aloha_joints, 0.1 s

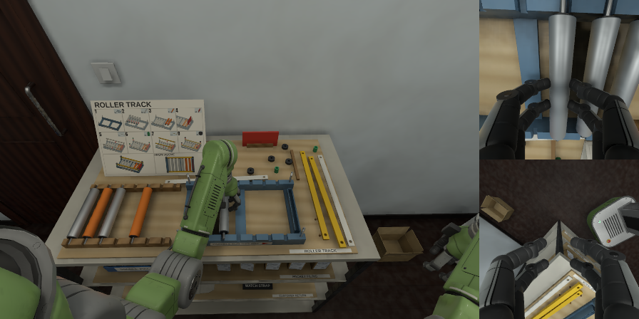R joints 32 -15 88 36 126 140 -55, 445 -425 1023, 0 0 -100, -85 53 0, 34, tips 18 -25 147, 18 24 146, -18 24 146, -18 -24 146. L joints -3 7 28 78 119 149 48, 527 176 940, 1 0 -100, -27 96 0, 23, tips 18 20 145, 18 -19 145, -18 -19 145, -18 20 145. Torso joints 800. Base. Head 14 47. Camera 111 18 1647, 66 16 -73, 24 -97 0
[-0.047, 0.129, 0.487, 1.368, 2.084, 2.593, 0.830, 0.18, 0.018, 0.020, 0.145, 0.018, -0.019, 0.145, -0.018, -0.019, 0.145, -0.018, 0.020, 0.145, 0.561, -0.261, 1.541, 0.622, 2.197, 2.449, -0.952, 0.27, 0.018, -0.025, 0.147, 0.018, 0.024, 0.146, -0.018, 0.024, 0.146, -0.018, -0.024, 0.146, 0.800, 0.000, 0.000, 0.000, 0.244, 0.822]

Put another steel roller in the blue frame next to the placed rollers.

[-0.046, 0.133, 0.463, 1.375, 2.108, 2.564, 0.852, 0.07, 0.018, -0.011, 0.128, 0.018, 0.024, 0.118, -0.018, 0.024, 0.118, -0.018, -0.023, 0.118, 0.562, -0.258, 1.539, 0.621, 2.198, 2.448, -0.951, 0.27, 0.018, -0.025, 0.147, 0.018, 0.025, 0.146, -0.018, 0.025, 0.146, -0.018, -0.025, 0.146, 0.800, 0.000, 0.000, 0.000, 0.244, 0.822]
